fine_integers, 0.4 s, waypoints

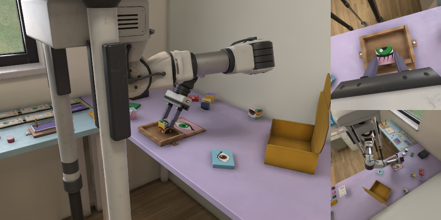R 527 209 50, -50 0 -87, 1 100 -1, 43. Base. Camera -103 -607 521, 56 74 -38, 80 -60 1
52651,20891,4985,-179,-26161,118,4290,0,0,0

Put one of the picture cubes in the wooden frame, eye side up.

52655,20914,4636,-201,-26175,97,5589,-68,13,-2
